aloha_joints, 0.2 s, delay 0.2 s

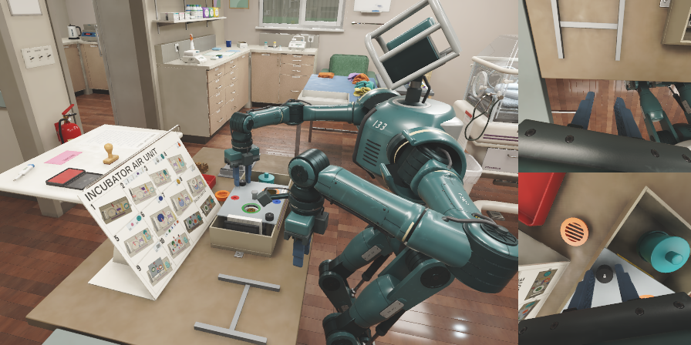R joints 83 16 -79 77 82 -97 112, 516 -43 91, -1 0 -100, -79 -62 0, 34. L joints 112 89 -99 122 -82 101 -166, 328 390 154, -1 -1 -100, -34 -94 1, 33. Torso joints 372. Base. Camera 377 952 630, 7 -89 -45, -100 -9 2
[1.958, 1.556, -1.731, 2.132, -1.430, 1.761, -2.894, 0.30, 1.451, 0.272, -1.383, 1.346, 1.428, -1.696, 1.962, 0.31, 0.372, 0.000, 0.000, 0.000]

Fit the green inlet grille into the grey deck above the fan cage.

[1.958, 1.556, -1.731, 2.132, -1.430, 1.761, -2.894, 0.30, 1.463, 0.271, -1.374, 1.346, 1.437, -1.711, 1.967, 0.39, 0.372, 0.000, 0.000, 0.000]
